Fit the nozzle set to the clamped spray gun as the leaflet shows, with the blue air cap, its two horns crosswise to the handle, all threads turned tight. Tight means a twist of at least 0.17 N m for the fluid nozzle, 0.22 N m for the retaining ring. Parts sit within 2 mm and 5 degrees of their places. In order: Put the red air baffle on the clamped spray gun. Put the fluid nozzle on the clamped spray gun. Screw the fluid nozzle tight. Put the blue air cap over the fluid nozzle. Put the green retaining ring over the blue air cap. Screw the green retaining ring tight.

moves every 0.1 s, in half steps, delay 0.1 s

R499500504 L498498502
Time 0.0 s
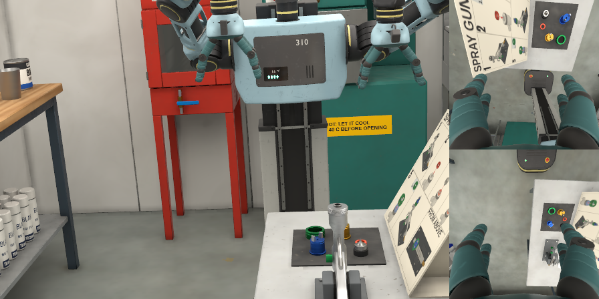C516 R497570667500600500600500493112t519434631i519566631m481566631r481434631e469533736 L589583675500600500400500507112t519566631i519434631m481434631r481566631e636540734

B500499502
B500495507
B500490515
B501485522
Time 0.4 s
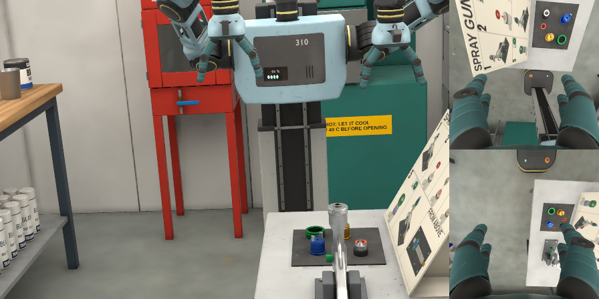C516 R499570666500600500600500495112t519434631i519566631m481566631r481434631e468533735 L591583676500600500400500505112t519566631i519434631m481434631r481566631e636540736

B501480530
B502475537
B502471544
B502467550
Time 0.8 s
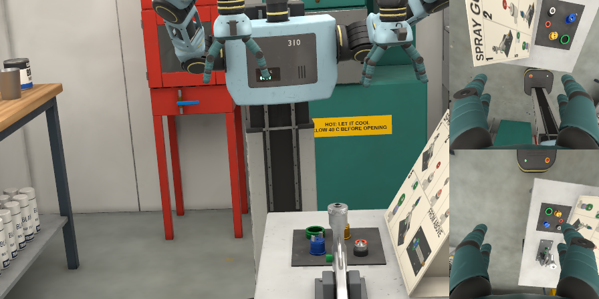C516 R503570662500600500600500506112t519434631i519566631m481566631r481434631e466533727 L593583681500600500400500494112t519566631i519434631m481434631r481566631e632540746

L498500502 B503463556
B504459562
B504455567
B504452572
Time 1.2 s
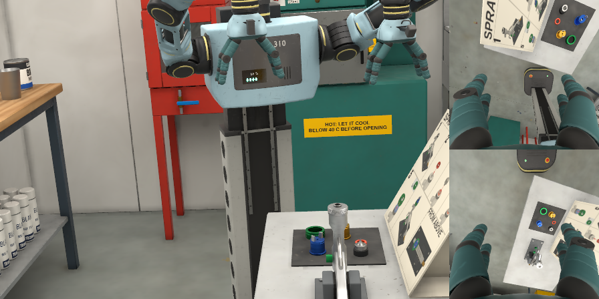C516 R511570657500600500597500523112t519434631i519566631m481566631r481434631e463533714 L597583691500600500403500477112t519566631i519434631m481434631r481566631e624541762

B505449576
B505447580
B505445583
B506444585
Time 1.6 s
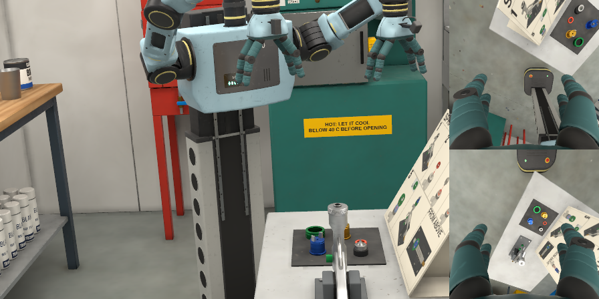C516 R525570652500600500588500547112t519434631i519566631m481566631r481434631e464533697 L599583707500600500412500453112t519566631i519434631m481434631r481566631e609541780

B507443587
B506442588
B506442588
B506442587
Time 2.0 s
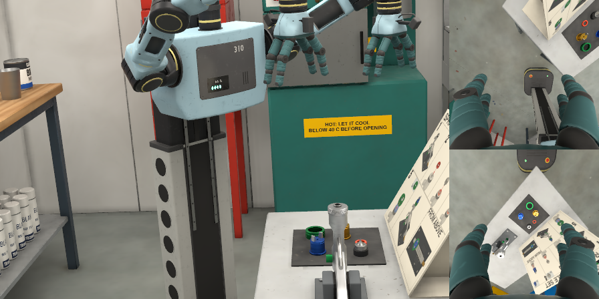C516 R537571650500600500575500566112t519434631i519566631m481566631r481434631e468533679 L597583720500600500425500434112t519566631i519434631m481434631r481566631e588541795

B506443586
B506444585
B506445583
B505447580
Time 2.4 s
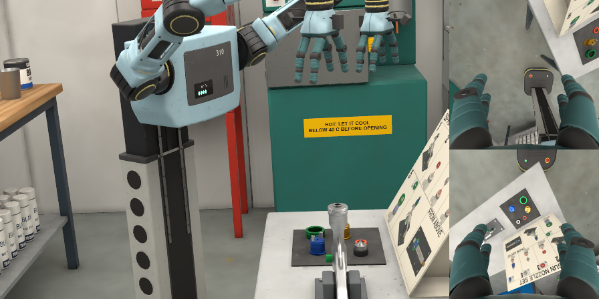C516 R551570651500600500557500582112t519434631i519566631m481566631r481434631e477533663 L592583734500600500443500418112t519566631i519434631m481434631r481566631e565541805

B505450576
B505453571
R498498502 B504456567
B503459562
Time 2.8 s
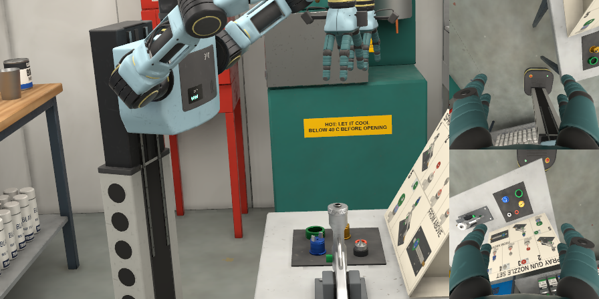C516 R563570655500600500539500592112t519434631i519566631m481566631r481434631e488533651 L585583745500600500461500408112t519566631i519434631m481434631r481566631e544541808

B503463556
B502467550
B502471543
B501475536
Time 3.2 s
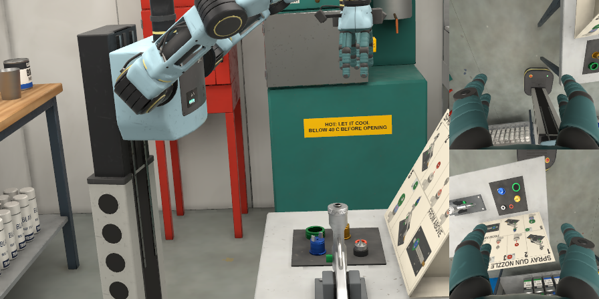C516 R570570659500600500524500597112t519434631i519566631m481566631r481434631e497533644 L579583751500600500476500403112t519566631i519434631m481434631r481566631e528541808

B501480529
B501486522
B501491515
hold
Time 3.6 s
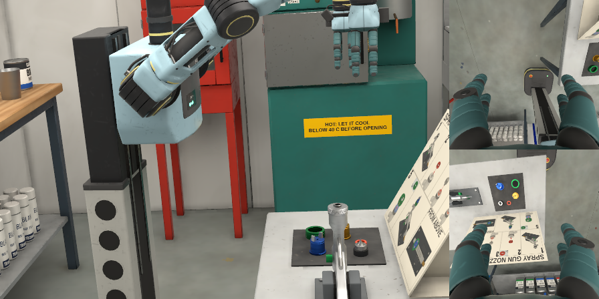C516 R573570662500600500517500598112t519434631i519566631m481566631r481434631e501533641 L576583754500600500483500402112t519566631i519434631m481434631r481566631e522541807

hold
hold
hold
hold
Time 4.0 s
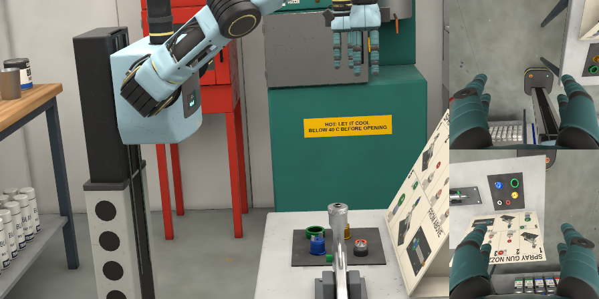C516 R573570662500600500518500598112t519434631i519566631m481566631r481434631e501533641 L576583755500600500483500402112t519566631i519434631m481434631r481566631e521540807

R495512495500490500500t500503500i500497500m500497500r500503500
R492528489500478500500t500512500i500488500m500488500r500512500
R486558482500454500500
R482584473500434500500t500511500i500489500m500489500r500511500
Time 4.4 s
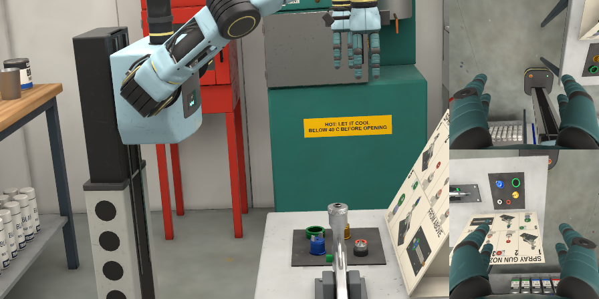C516 R573574661500600500507500600098t519444632i519557632m481557632r481443632e501534638 L576583754500600500483500402112t519566631i519434631m481434631r481566631e521541807

R477602468500418500500t500511499i500490499m500490499r500510499
R476610464500412500500t500511500i500489500m500489500r500511500
R476612464500408500500t500511500i500489500m500489500r500511500
R476614464500408500500t500512500i500488500m500488500r500512500
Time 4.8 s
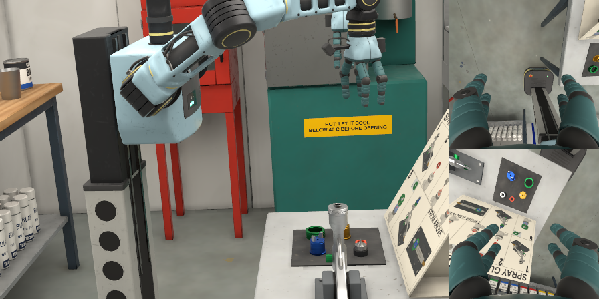C516 R570592656500600500461500592074t519456631i519546631m481546631r481454631e498539627 L576583754500600500483500402112t519566631i519434631m481434631r481566631e521541807

R477612466500408500500t500512500i500489500m500489500r500511500
R475612466500410500500t500512500i500489500m500489500r500511500
R475612466500410500500t500512500i500488500m500488500r500512500e494546458
R477614466500410500500t500510500i500488500m500488500r500512500e494548462
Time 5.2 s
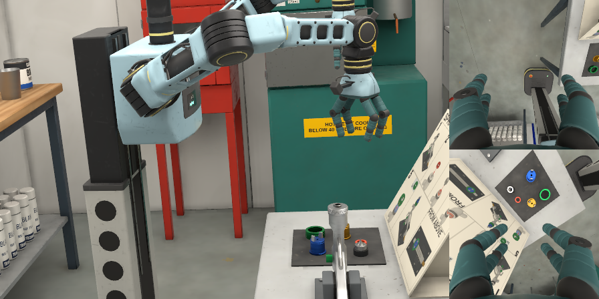C516 R566610650500600500421500561047t519470631i519534631m481533631r481467631e497546618 L576583754500600500483500402112t519566631i519434631m481434631r481566631e521541807

R477614468500408500500t500505500i500490500m500490500r500510500e498548468
R480614469500408500500t500503500i500494500m500494500r500506500
R480616471500408500500t500503499i500496499m500496499r500504499
R483614475500410500500t500507498i500492497m500492497r500508497
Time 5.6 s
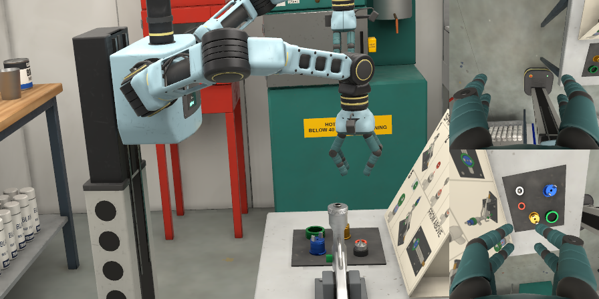C516 R563629645500600500401500514032t519476631i519524631m481524631r481476631e496554613 L576583754500600500483500402112t519566631i519434631m481434631r481566631e521540807

R486606480500410500500t500501500i500499500m500499500r500501500
R487592486500412500500
R490570492502420500500t500497501
R493548493502436498500
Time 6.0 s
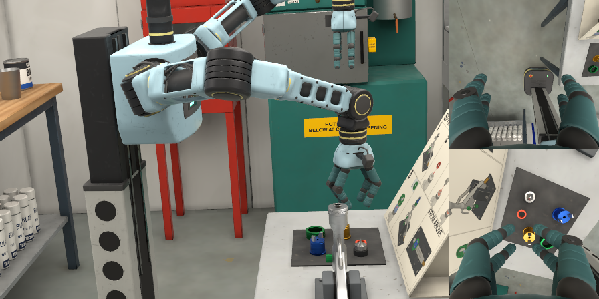C516 R562645642499600500406499465029t519478631i519523631m481523631r481477631e497562611 L576583754500600500483500402112t519566631i519434631m481434631r481566631e521540807

R495526497500456498500
R498512498500476498500
hold
hold
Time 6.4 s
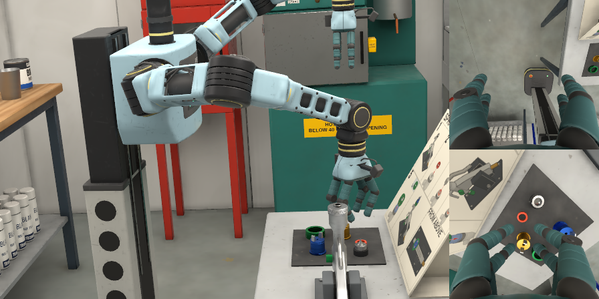C516 R561649642500600500415500447030t519477631i519523631m481523631r481477631e497564610 L576583754500600500483500402112t519566631i519434631m481434631r481566631e521540807

R498500500
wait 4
R496496501
hold
hold
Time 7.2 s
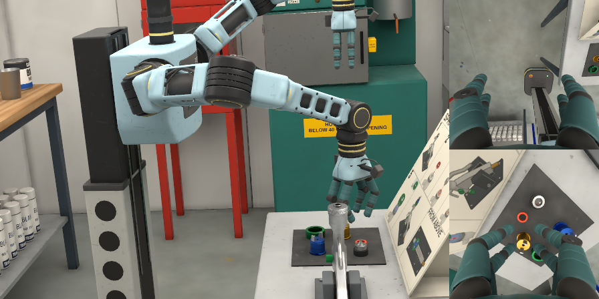C516 R561649642500600500415500447030t519477631i519523631m481523631r481477631e497564610 L576583754500600500483500402112t519566631i519434631m481434631r481566631e521540807

hold
hold
R500508500
R500520502
R502544502e517518513
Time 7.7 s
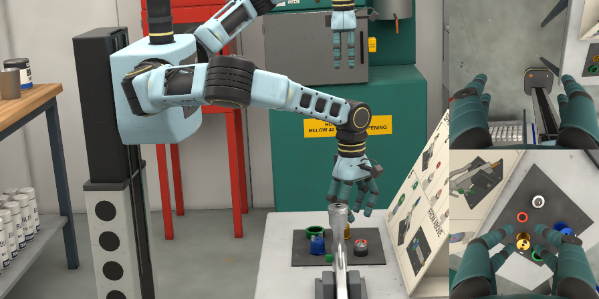C516 R561650642500600500415500447030t519477631i519523631m481523631r481477631e497565610 L576583754500600500483500402112t519566631i519434631m481434631r481566631e521540807

R502562502e522528516
R502562500
R500548500
R498528500e507526503
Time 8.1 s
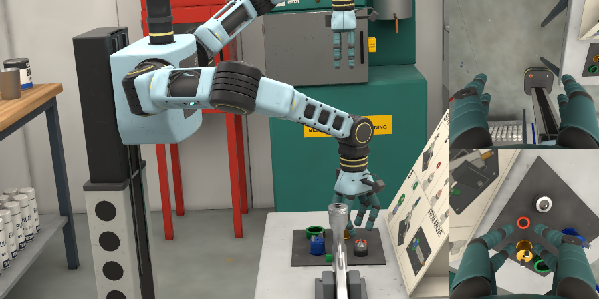C516 R562659642500600500415500447030t519477631i519523631m481523631r481477631e500569612 L576583754500600500483500402112t519566631i519434631m481434631r481566631e521541807

Re499524496
R498504500
hold
hold
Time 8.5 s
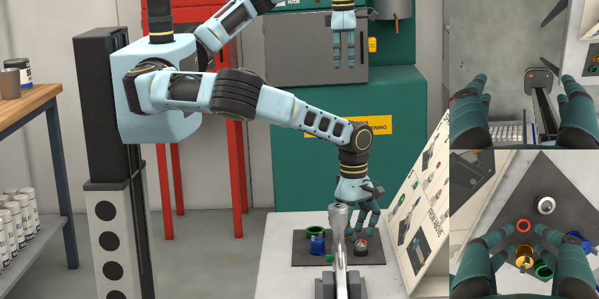C516 R562661642500600500415500447030t519477631i519523631m481523631r481477631e500572612 L576583754500600500483500402112t519566631i519434631m481434631r481566631e521540807

hold
hold
R498502500
R498506500
R500510500
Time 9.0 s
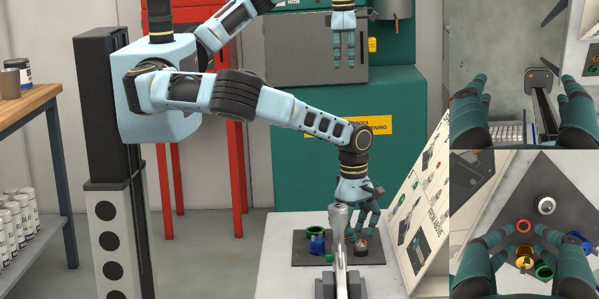C516 R562661642500600500415500447030t519477631i519523631m481523631r481477631e500572612 L576583754500600500483500402112t519566631i519434631m481434631r481566631e521540807

R500514500
R500512500
R498508500
R498504500t500505500i500494500m500494500r500506500
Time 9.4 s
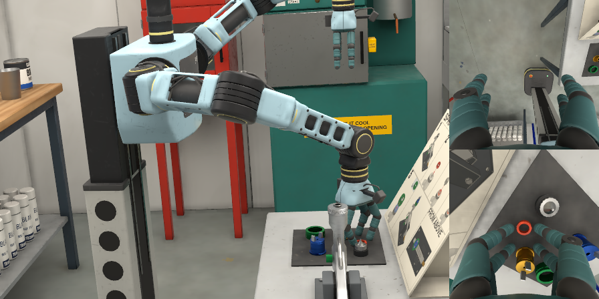C516 R562663642500600500415500447030t519477631i519523631m481523631r481477631e500573612 L576583754500600500483500402112t519566631i519434631m481434631r481566631e521540807

hold
Rt500505500
Rt500505500i500494500m500494500r500506500
Rt500499500i500499500m500494500r500506500
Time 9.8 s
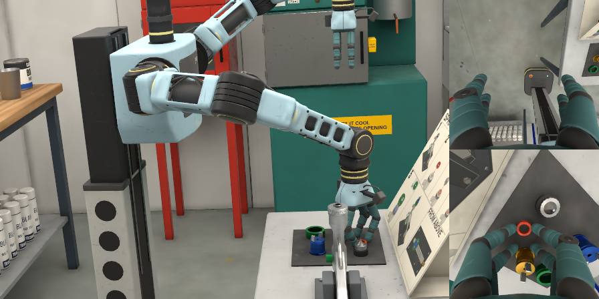C516 R562664642500600500415500447021t519482631i519519632m481517631r481483631e500573612 L576583754500600500483500402112t519566631i519434631m481434631r481566631e521540807

R498502500t500499500
Rm500494500r500506500
Rm500494500r500506500
Rm500494500r500506500
